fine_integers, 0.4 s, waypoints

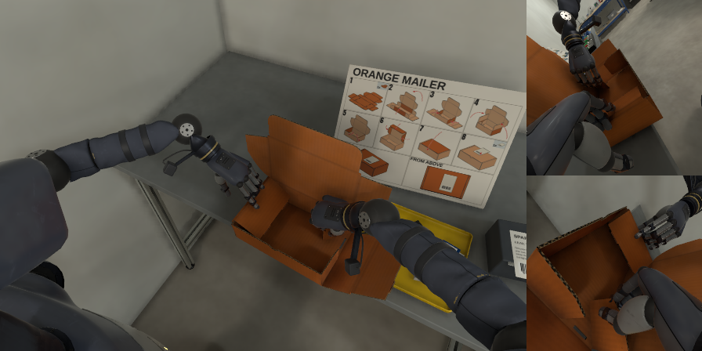R 546 -86 911, 35 3 -94, -10 100 -1, 0, tips 26 37 124, 20 48 124, 4 41 121, -12 42 120, -25 48 109. L 507 144 938, 3 -14 -99, 0 99 -14, 62, tips 16 -5 125, 21 -99 126, 4 -65 118, -11 -69 118, -28 -90 109. Base. Camera 110 -223 1675, 51 37 -78, 51 -86 -7
54647,-8597,91095,-1349,27807,169,0,2556,3671,12373,2019,4820,12433,432,4147,12061,-1194,4230,11978,-2475,4786,10859,50690,14392,93843,-105,31010,-2257,6239,1556,-450,12533,2128,-9871,12636,422,-6508,11849,-1137,-6861,11764,-2778,-9012,10892,0,0,0

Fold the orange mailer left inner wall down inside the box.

55279,-8649,90685,-1343,27874,235,0,1991,7133,10644,1887,3051,11519,436,4129,12049,-1133,4140,11883,-2781,4886,10917,51341,14334,93428,-128,31089,-2244,7045,1545,-376,12532,2136,-10008,12599,427,-8051,12388,-1234,-8251,12052,-2778,-9112,10892,-1,0,-5
